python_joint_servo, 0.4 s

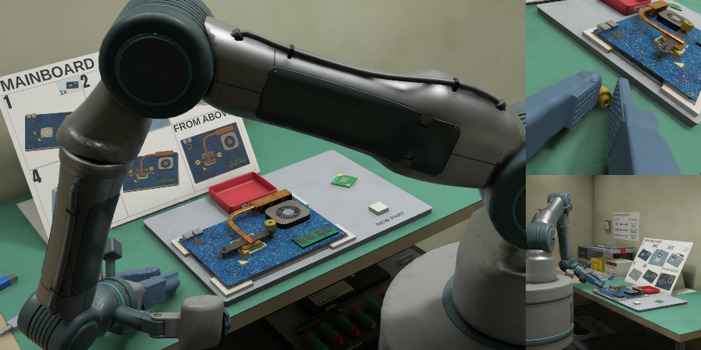R joints -73 62 97 -60 75 -19, 364 376 22, 70 -59 -41, -65 -76 0, 13. Torso joints 205. Camera -555 439 710, 85 -20 -49, -26 -96 -5
arm.servo_j([-1.271, 1.089, 1.701, -1.054, 1.305, -0.327])
arm.gripper.move(0.013)
torso.move(0.205)

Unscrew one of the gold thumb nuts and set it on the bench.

arm.servo_j([-1.273, 1.091, 1.700, -1.056, 1.311, -0.321])
arm.gripper.move(0.026)
